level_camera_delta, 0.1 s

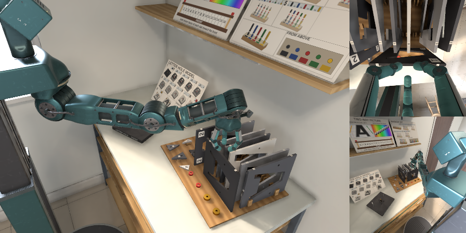R 193 610 729, 0 100 0, -11 0 -99, 29, tips 0 -23 152, 20 12 152, -20 12 152. Base. Camera 1713, 0 55 83, 100 -1 0

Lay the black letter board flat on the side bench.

R499528501500501500501t500500500i500500500m499500500
